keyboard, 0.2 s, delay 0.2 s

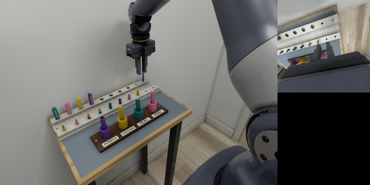R 2 332 642, 0 100 -1, 79 0 62, 19. Base. Camera 434, -2 57 82, 100 3 0

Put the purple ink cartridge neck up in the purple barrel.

> d3 f8 w27
